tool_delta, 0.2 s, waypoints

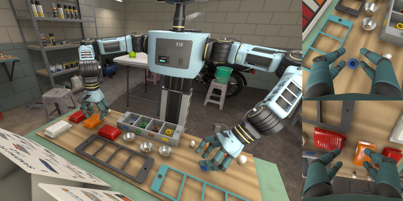R -241 378 556, 0 100 0, -98 0 22, 53, tips 19 -35 131, 19 34 131, -19 34 131, -19 -34 131. L 201 401 342, -62 79 3, 5 0 100, 32, tips 19 24 131, 19 -24 131, -19 -25 131, -19 25 131. Base. Camera 464, 2 47 89, 100 -4 0

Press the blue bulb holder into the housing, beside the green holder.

R500500500500500500499t500501500i500500500m500500500r500500500 L491500511500500500501t500501500i500500500m500499500r500501500 B500501500
